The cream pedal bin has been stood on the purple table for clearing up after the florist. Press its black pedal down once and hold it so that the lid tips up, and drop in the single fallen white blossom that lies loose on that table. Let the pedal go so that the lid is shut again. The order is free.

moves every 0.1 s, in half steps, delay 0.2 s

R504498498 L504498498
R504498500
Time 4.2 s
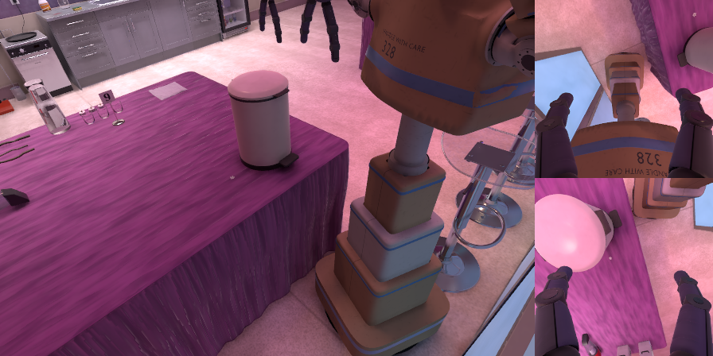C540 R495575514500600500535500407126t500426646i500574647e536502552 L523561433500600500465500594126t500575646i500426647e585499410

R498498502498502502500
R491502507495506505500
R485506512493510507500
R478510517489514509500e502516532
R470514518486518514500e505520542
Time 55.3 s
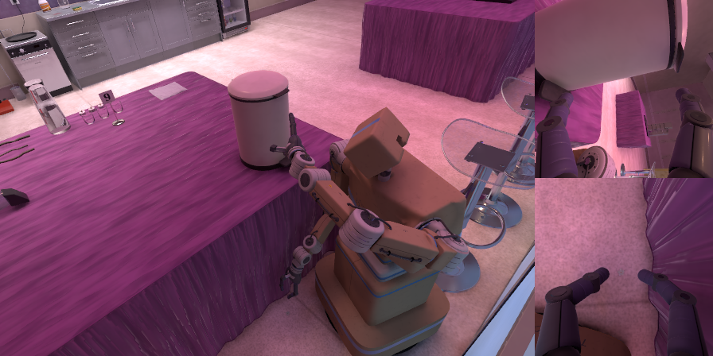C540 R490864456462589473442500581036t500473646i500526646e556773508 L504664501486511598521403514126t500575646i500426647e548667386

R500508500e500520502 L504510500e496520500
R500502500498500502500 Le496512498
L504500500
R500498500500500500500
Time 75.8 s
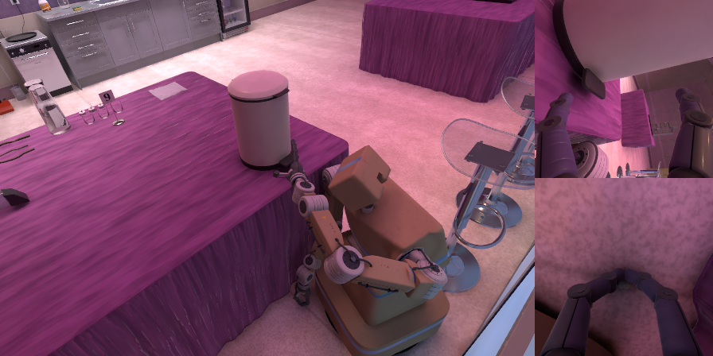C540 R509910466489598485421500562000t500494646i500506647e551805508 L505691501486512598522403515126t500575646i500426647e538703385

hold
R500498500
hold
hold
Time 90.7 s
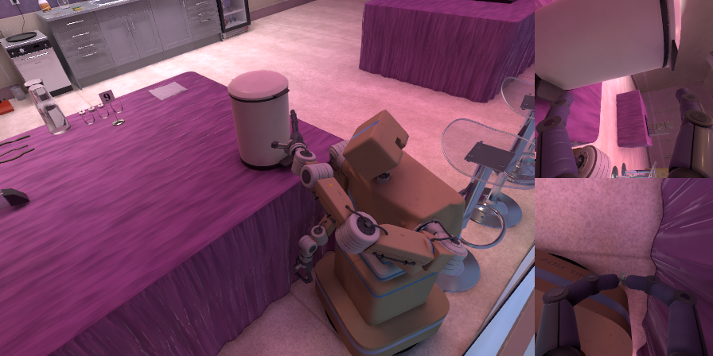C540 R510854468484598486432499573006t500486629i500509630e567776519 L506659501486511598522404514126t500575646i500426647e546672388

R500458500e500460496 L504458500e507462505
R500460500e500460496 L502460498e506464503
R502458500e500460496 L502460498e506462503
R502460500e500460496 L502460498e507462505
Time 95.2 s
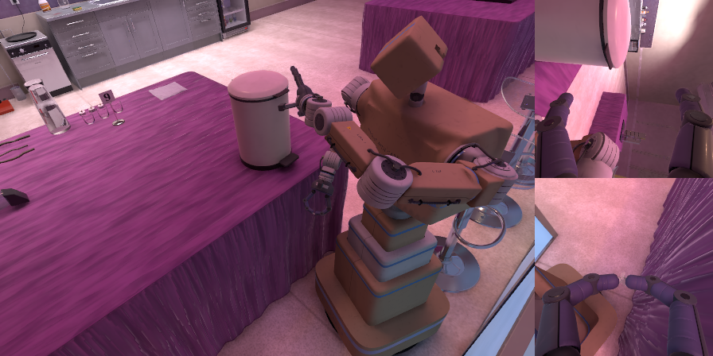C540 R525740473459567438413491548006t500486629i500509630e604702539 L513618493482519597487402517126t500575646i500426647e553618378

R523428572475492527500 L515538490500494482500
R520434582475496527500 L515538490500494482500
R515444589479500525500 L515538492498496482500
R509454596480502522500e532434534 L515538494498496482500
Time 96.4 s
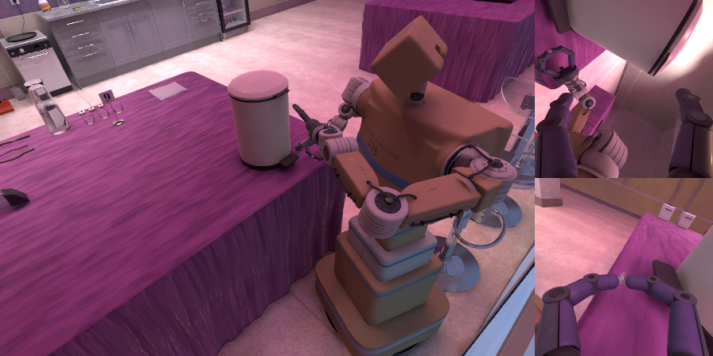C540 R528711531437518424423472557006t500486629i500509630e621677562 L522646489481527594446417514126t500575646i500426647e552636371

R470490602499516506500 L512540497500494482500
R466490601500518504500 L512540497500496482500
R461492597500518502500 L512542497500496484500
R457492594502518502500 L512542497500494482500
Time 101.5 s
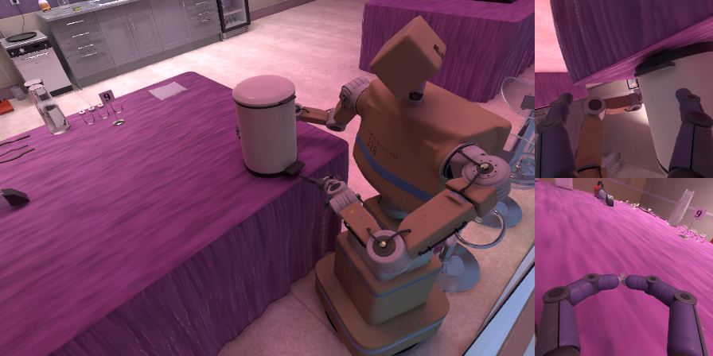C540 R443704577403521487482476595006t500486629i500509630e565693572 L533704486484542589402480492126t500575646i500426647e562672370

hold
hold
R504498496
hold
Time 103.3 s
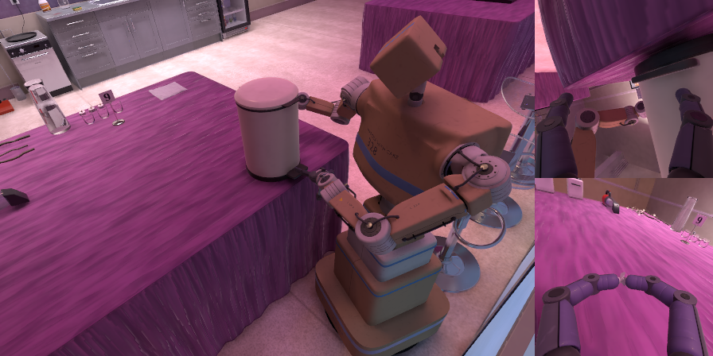C540 R452695583404520479475479594006t500486629i500509630e572687579 L529709502486542590402480495126t500575646i500426647e558674388

R578422497493476507500 L502514500
R579422491495476507500e537460522 L502512498
R581420484495476507500 L502512498
R578422479495476505500 L502514498
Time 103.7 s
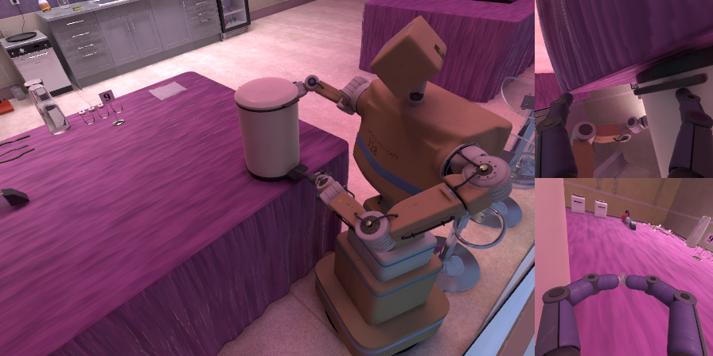C540 R468678585409515462459481589006t500486629i500509630e580678585 L528714505486542590402480495126t500575646i500426647e559676390

R578424475495476505500 L502516498
R577424471495476507500 L502520496t500498501
R573426467495476507500 L500524496
R568428460495476507500 L500528496t500496502
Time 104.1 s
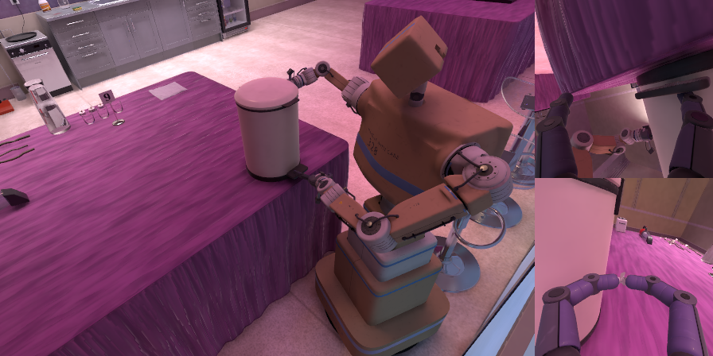C540 R488660581417509445444483581006t500486629i500509630e588671588 L528716505486540590403477495126t500577645i500426647e560677391

R563430456495478505500 L500530496t500495502
R552442460496480504500e515482504 L499532494t500494503
R534458468498484504500e517480504 L499532494t500493503
R518476482498490502500e510488501 Lt500492503
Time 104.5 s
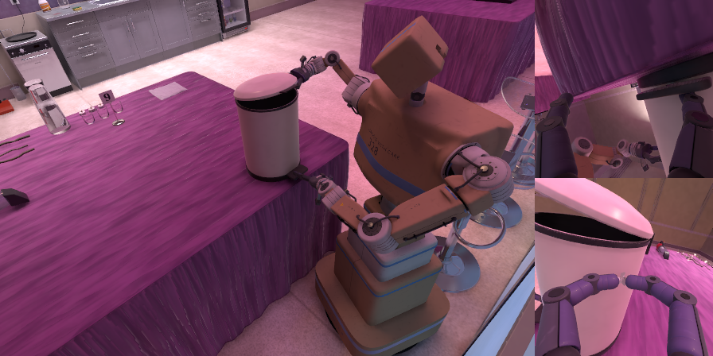C540 R502646574426505433434483573006t500486629i500509630e592668589 L529718505485540590403475494126t500578644i500426647e561679391

hold
R502496498 Lt500492503
L502512496t500492503
Lt500492503
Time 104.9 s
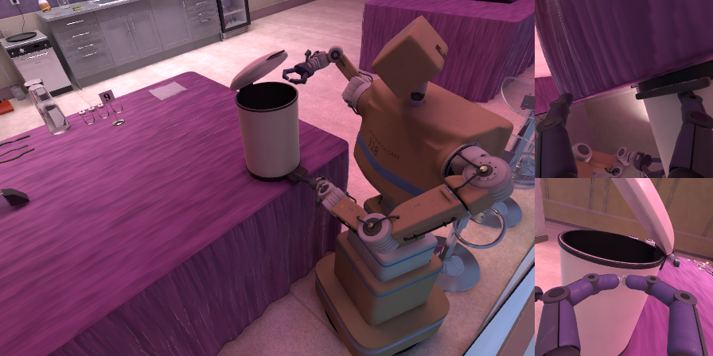C540 R508639569432503427428483567006t500486629i500509630e594665589 L528720505484540590403475494126t500577645i500426647e562679392

hold
Lt500492503
L504508498497500492500
hold
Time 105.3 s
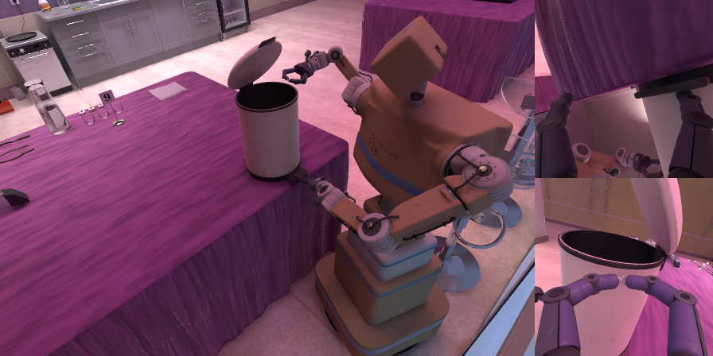C540 R508639569432502427427483567006t500486629i500509630e594665589 L528721505485541590403476494126t500575646i500426647e562679392

hold
hold
hold
hold
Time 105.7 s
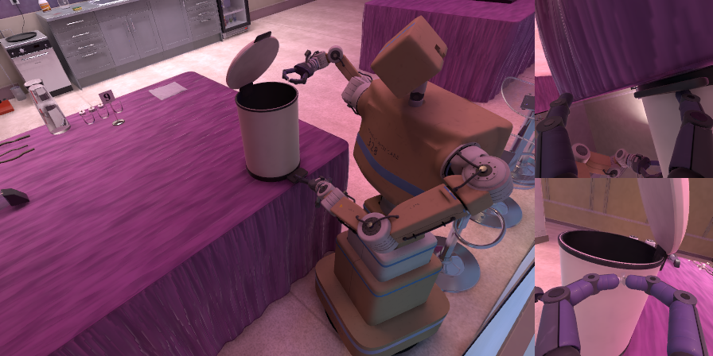C540 R508639569432502427427483567006t500486629i500509630e594665589 L528721505485541590403477494126t500575646i500426647e561679392

hold
hold
hold
R512482484500496500500 L504508498
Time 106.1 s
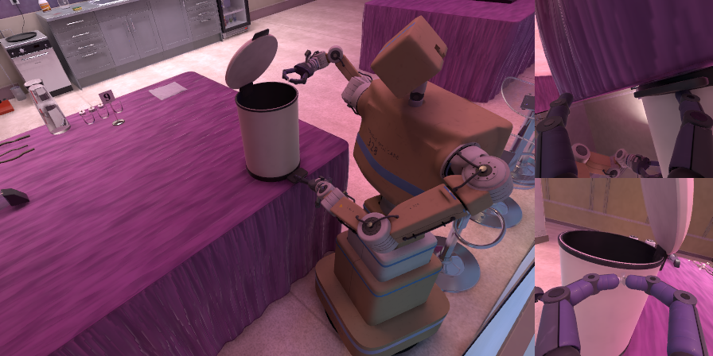C540 R508639569432502427427483567006t500486629i500509630e594665589 L528722505485541590403478494126t500574646i500426647e561679392

R523468469500490502500 L504510498
R525460457500486504500
R520456447500484502500
R509460441500484502500
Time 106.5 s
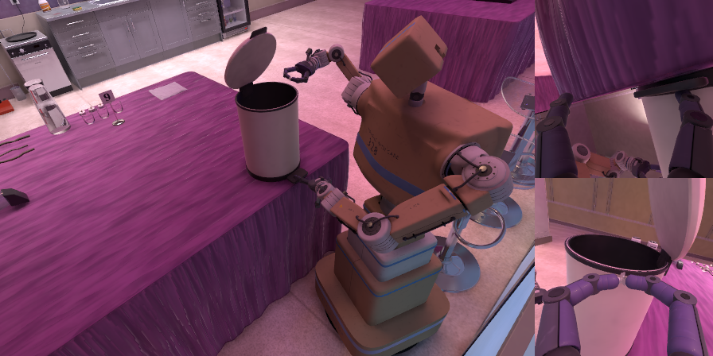C540 R510636565435502424425483564006t500486629i500509630e594665589 L528722505485541590403478494126t500574646i500426647e562679392

R499466438502486502500 Lt500494502
R483476438504488502500
R469486439506490501500
R459494446506494501500
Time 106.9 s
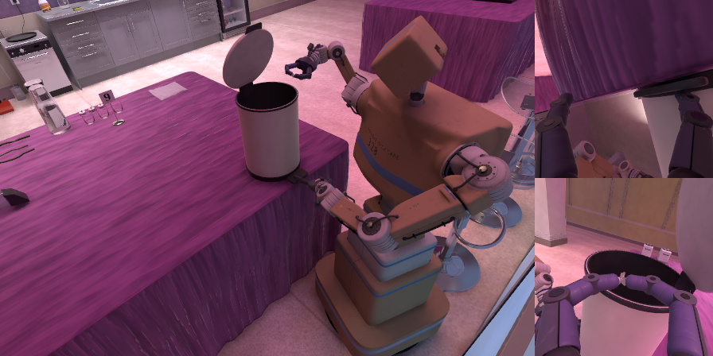C540 R512628553443503418419481555006t500486629i500509630e587666590 L528722505485541590403478494126t500574646i500426647e562679392

R454500451508496501500
R457504463506498499500 Lt500495502
R466506472504500500500
R482502484
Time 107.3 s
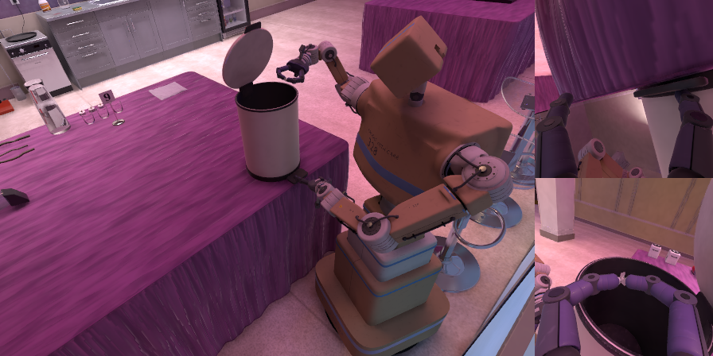C540 R504627542448506415416478550006t500486629i500509630e576664593 L528722505485541590403478494126t500574646i500426647e562679392

R495500495502500500500
R502498500
hold
hold
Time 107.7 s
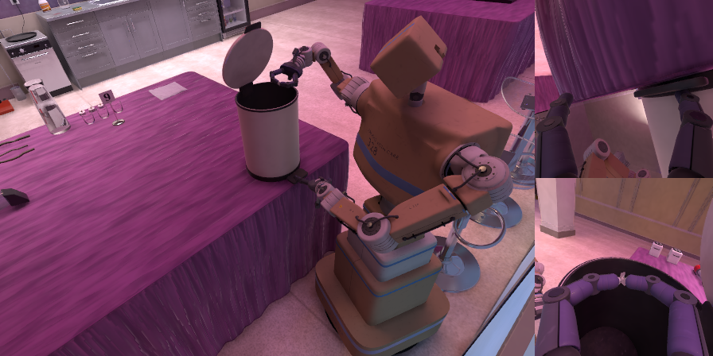C540 R498628537449509415415477548006t500486629i500509630e573663594 L528722505485541590403478494126t500574646i500426647e562679392

hold
Rt500501500i500498499 Lt500495501
Rt500501500i500499500
Rt500498500i500502500
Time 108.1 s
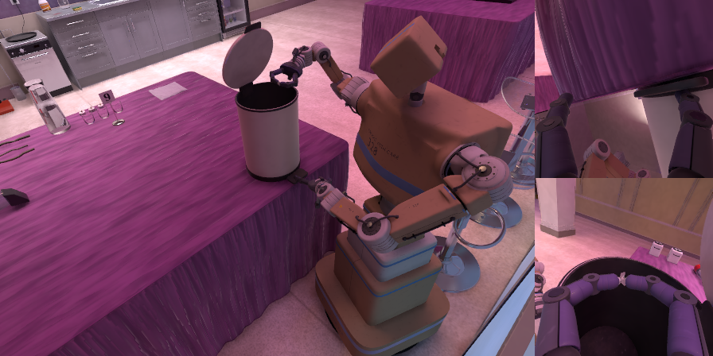C540 R498628537449510415415477548007t500486629i500509630e573663594 L528722505485541590403478494126t500574646i500426647e562679392

Rt500495500i500505500
Rt500489500i500513500 Lt500495502
Rt500492501
Rt500496500
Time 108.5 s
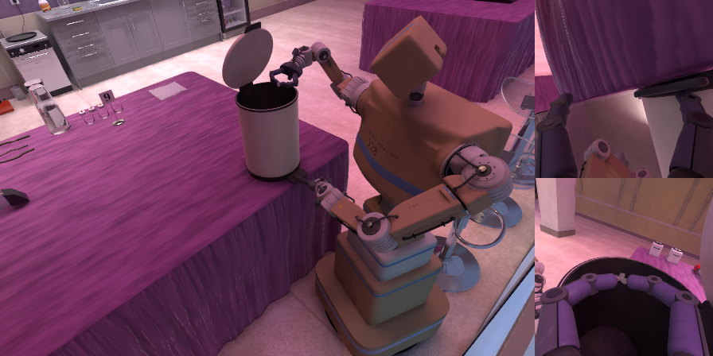C540 R498628537449510415415477548013t500483630i500512630e573663594 L528722505485541590403478494126t500574646i500426647e562679392

Ri500504501
hold
Lt500496502
hold
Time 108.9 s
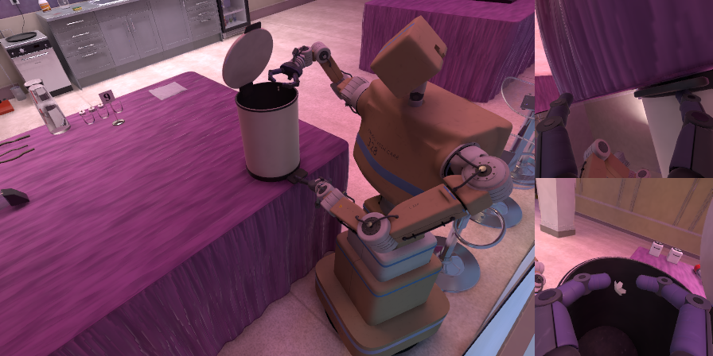C540 R498628537449510415415477548029t500477630i500522630e573663594 L528722505485541590403478494126t500574646i500426647e562679392

hold
hold
hold
hold
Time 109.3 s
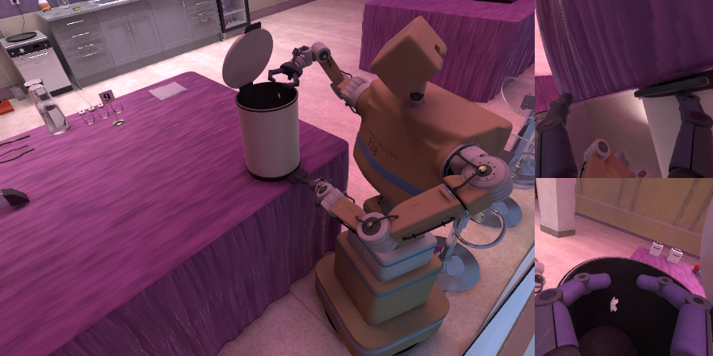C540 R498628537449509415415477548029t500477630i500523631e573663594 L528722505485541590403478494126t500575646i500426647e562679392

hold
hold
Lt500495502
hold
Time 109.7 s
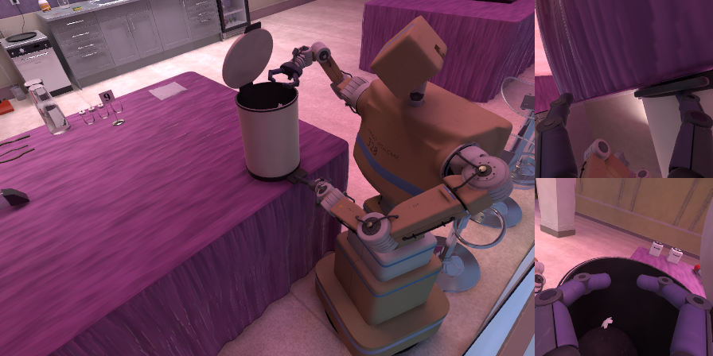C540 R498628537449510415415477548029t500477630i500523631e573663594 L528722505485541590403478494126t500575646i500426647e562679392

hold
hold
hold
hold
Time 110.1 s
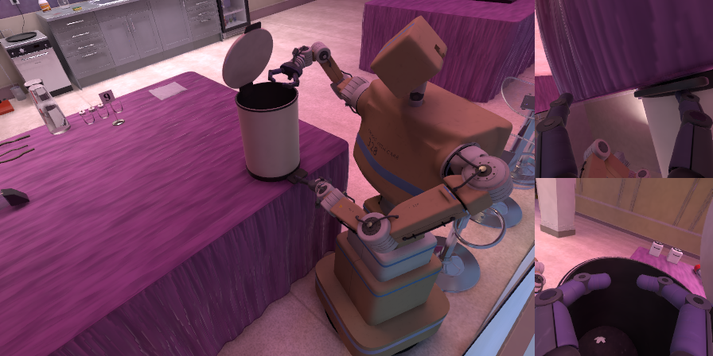C540 R498628537449510415415477548029t500477630i500523631e573663594 L528722505485541590403478494126t500574646i500426647e562679392

hold
Lt500496501
hold
hold
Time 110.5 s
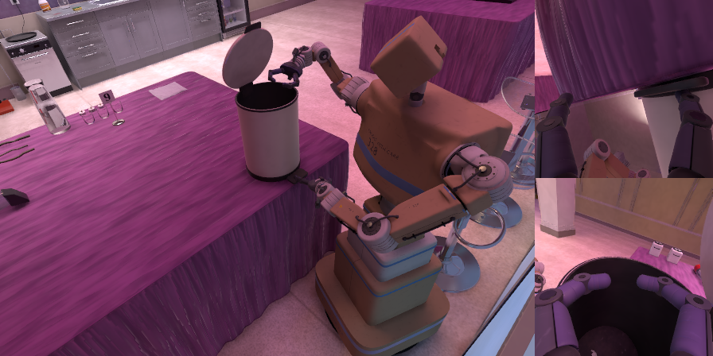C540 R498628537449510415415477548029t500477630i500523631e573663594 L528722505485541590403478494126t500574646i500426647e562679392

hold
hold
hold
hold
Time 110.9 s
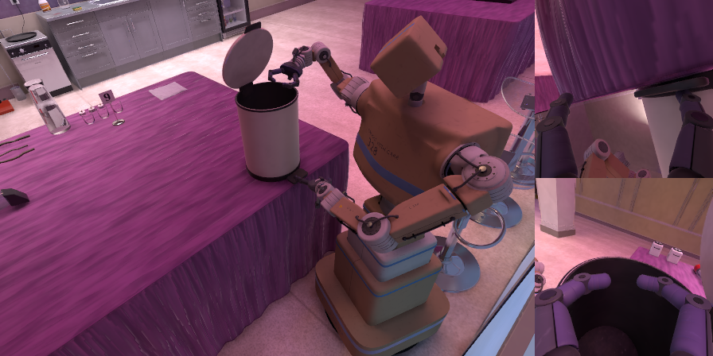C540 R498628537449510415415477548029t500477630i500523631e573663594 L528722505485541590403478494126t500575646i500426647e562679392

hold
hold
Lt500496502
hold
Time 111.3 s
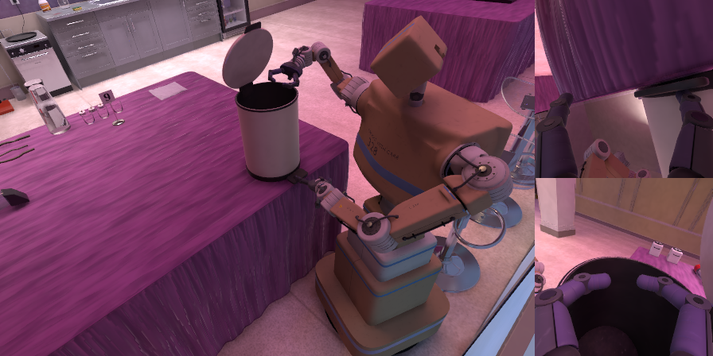C540 R498628537449510415415477548029t500477630i500523631e573663594 L528722505486541590403478494126t500575646i500426647e562679392

hold
hold
hold
hold
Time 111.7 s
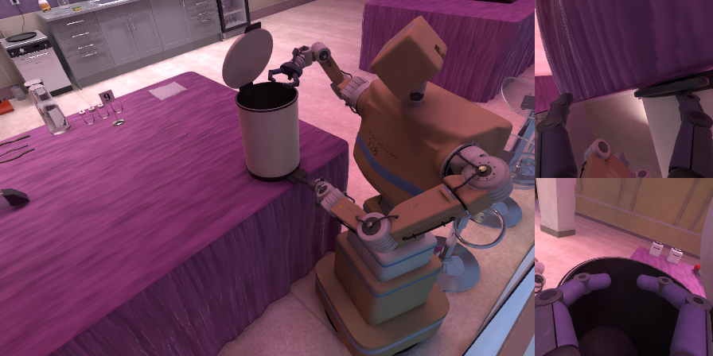C540 R498628537449510415415477548029t500477630i500523631e573663594 L528722505485541590403478494126t500575646i500426647e562679392

hold
R524492501495494507500
R545486507491488513500
R564484511488484518500 Lt500497501
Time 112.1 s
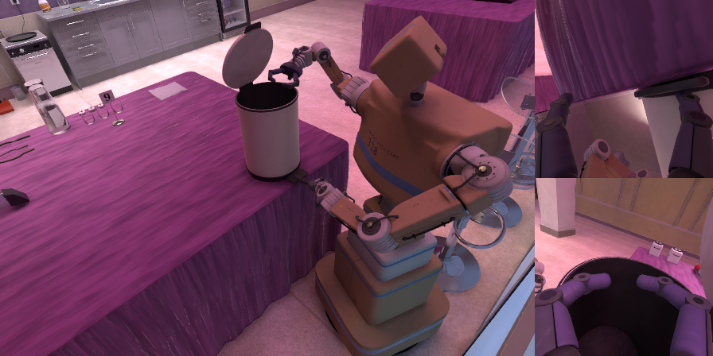C540 R498628537449509414415477548029t500477630i500523631e573663594 L528722505485541590403478494126t500575646i500426647e562679392

R576488511486478522500
R582500509487474526500
R583512506489474525500
R582530498491474525500
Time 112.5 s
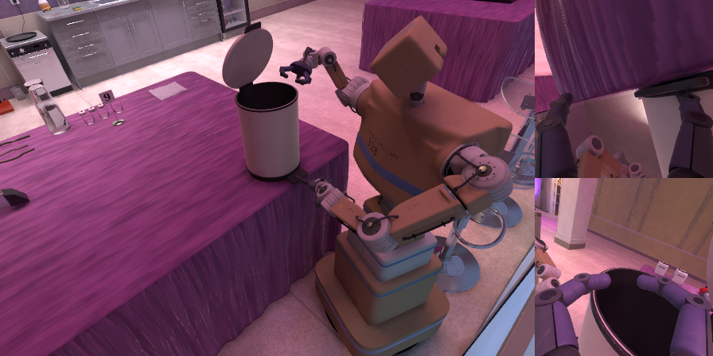C540 R513626539461494408413469539029t500477630i500523631e578670590 L528722505486541590403478494126t500575646i500426647e562679392

R579546491493472523500e555522473 L504502498
R566558482494476519500 L504494498
R552560476498482514500 L504486498
R537558471501488510500 L502480498
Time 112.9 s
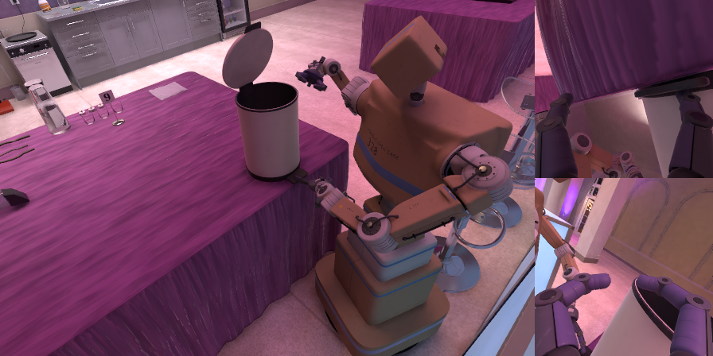C540 R530634539480482404414456526029t500477630i500523631e588679583 L528722505486542590403478494126t500575646i500426647e562679392

R527552471500492504500 L502478498
R518552468 L502480498
R514550464502496500500 L502482500
R509550461504498498500 L502484500
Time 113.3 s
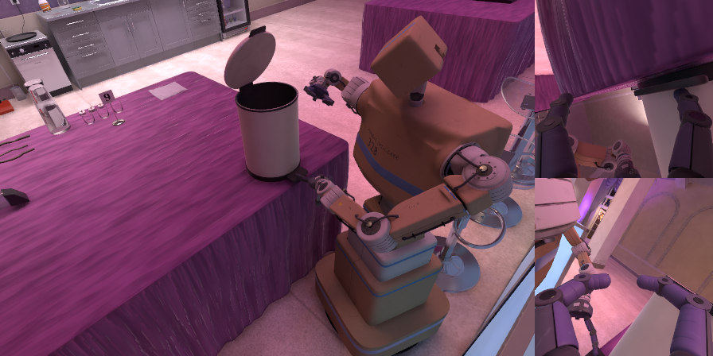C540 R537647533489479403415451520029t500477630i500523631e599678579 L528719505486542590402479494126t500573647i500426647e561678391

R505550461504502496500 L502486500
R503548459504504496500 L502486498t500501500
R501546458503504494500 L502486498
R497544454503504492500 L502490500t500502499
